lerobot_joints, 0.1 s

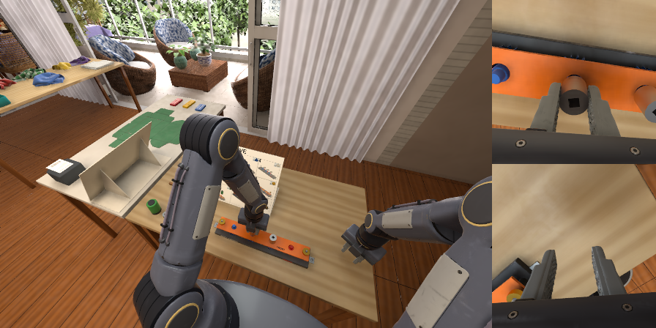R joints -15 37 -26 116 -9 27 37, 402 -239 900, 0 0 -100, -57 -82 0, 37. L joints -21 48 -13 118 -29 21 43, 384 122 859, 0 0 -100, 6 -100 0, 27. Torso joints 579. Base. Camera 49 28 1596, 66 25 -71, 35 -94 0
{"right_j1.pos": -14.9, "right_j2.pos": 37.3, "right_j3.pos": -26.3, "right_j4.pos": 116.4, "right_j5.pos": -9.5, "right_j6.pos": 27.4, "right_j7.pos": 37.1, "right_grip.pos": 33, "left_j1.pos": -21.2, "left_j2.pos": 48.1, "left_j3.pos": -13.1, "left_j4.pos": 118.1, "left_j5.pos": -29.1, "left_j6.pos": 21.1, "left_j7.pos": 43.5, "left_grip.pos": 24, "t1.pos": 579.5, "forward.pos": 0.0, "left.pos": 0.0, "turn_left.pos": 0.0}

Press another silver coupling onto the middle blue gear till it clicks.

{"right_j1.pos": -14.9, "right_j2.pos": 37.3, "right_j3.pos": -26.3, "right_j4.pos": 116.4, "right_j5.pos": -9.5, "right_j6.pos": 27.5, "right_j7.pos": 37.1, "right_grip.pos": 33, "left_j1.pos": -21.1, "left_j2.pos": 49.0, "left_j3.pos": -13.4, "left_j4.pos": 118.1, "left_j5.pos": -29.3, "left_j6.pos": 20.1, "left_j7.pos": 43.6, "left_grip.pos": 0, "t1.pos": 579.2, "forward.pos": -0.1, "left.pos": -0.1, "turn_left.pos": 0.0}
